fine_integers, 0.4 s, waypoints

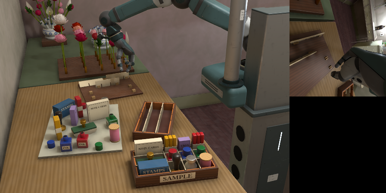R 370 470 111, -47 23 -85, 18 -92 -35, 6, tips 15 32 124, 16 62 125, 6 44 74. Base. Camera -984 746 637, 87 -24 -44, -27 -96 -2
36962,46984,11053,-27390,-3742,6446,628,1480,3152,12410,1552,6209,12513,612,4351,7442,0,0,0

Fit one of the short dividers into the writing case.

41357,51720,10019,-24321,-8707,5084,644,1491,3127,12414,1469,6251,12518,656,4341,7437,-4,0,5
